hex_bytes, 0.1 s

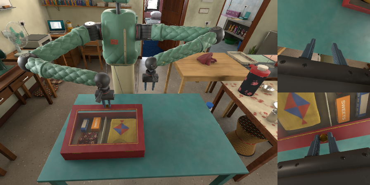R -191 618 616, 0 100 5, -100 0 -5, 22. L 96 599 787, 0 100 0, -100 0 -5, 45. Base. Camera 813, 2 63 78, 100 -3 0

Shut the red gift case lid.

7E48018767FB813801D8B80080080080080080097D800800800
